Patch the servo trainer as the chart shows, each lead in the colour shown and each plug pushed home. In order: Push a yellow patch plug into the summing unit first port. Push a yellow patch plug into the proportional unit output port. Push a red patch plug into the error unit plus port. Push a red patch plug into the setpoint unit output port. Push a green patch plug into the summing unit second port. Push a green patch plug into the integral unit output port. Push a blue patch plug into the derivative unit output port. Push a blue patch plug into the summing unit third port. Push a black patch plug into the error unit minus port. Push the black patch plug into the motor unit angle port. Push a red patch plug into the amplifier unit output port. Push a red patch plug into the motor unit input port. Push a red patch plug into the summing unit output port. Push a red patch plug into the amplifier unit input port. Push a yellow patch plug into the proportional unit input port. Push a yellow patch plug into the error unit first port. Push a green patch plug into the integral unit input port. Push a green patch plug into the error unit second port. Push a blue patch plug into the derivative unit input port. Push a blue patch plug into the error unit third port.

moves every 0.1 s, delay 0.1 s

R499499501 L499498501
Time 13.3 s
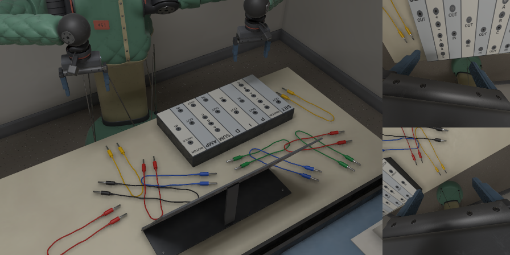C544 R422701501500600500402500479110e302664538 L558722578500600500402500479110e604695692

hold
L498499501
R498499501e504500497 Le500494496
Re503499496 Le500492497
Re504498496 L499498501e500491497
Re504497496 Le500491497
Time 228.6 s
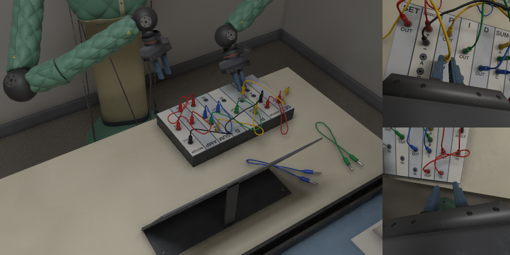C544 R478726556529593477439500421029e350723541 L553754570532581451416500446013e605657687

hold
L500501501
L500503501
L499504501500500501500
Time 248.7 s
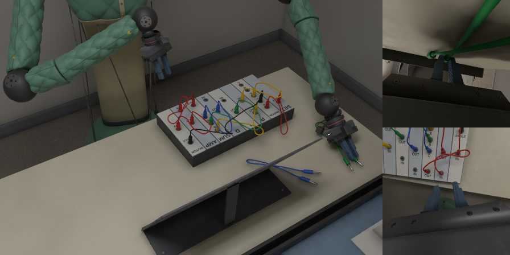C544 R478726556529593477439500421029e350723541 L651780503542557430586500552013e598683648

hold
hold
L498497502
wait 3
L499486501
L499472501
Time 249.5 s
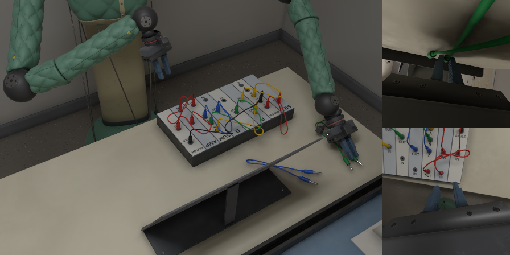C544 R478726556529593477439500421029e350723541 L651779504542557430586500552013e598683649

L499460502502497501500
L498453502504494502500
L498445502506490504500
L498440501507486505500
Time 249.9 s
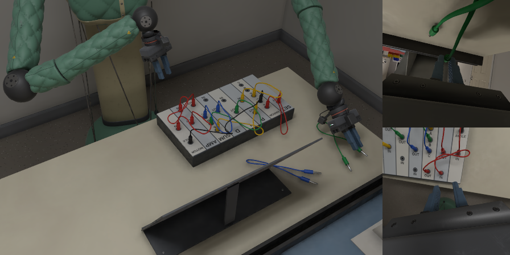C544 R478726556529593477439500421029e349723541 L652764504545559433583500555013e601673652

L498440501508485506500
L498438501508485507500
L499438501507484508500
L498439501506484508500
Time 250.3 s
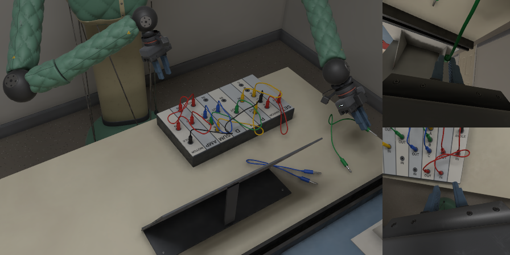C544 R478726556529593477439500421029e350723541 L651738504551570450570500572013e602661652

Re503499500 L498438501506484508500e494481475
L498437502506484508500e494479472
L498437502506484509500
L498438502505485509500
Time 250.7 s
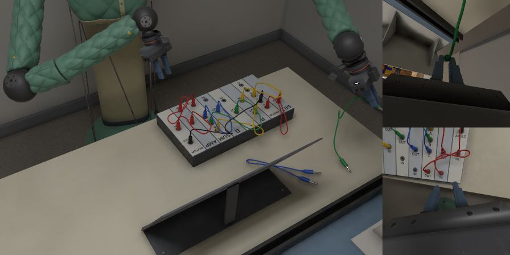C544 R478726556529593477439500421029e350723541 L652712504552580469551501586013e601652647

L498440506504485509500
L496440512503484509500e491480477
L495441521503484509500
L494444530503484509500
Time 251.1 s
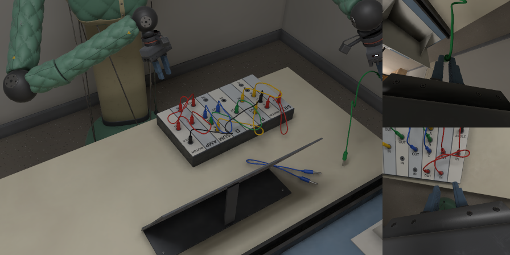C544 R478727556529593477439500421029e350723540 L651687507545588485530501595013e599643640

L492453540502484510500
L491463548501484510500
L491474554501485510500e506496524
L490481558501485511500
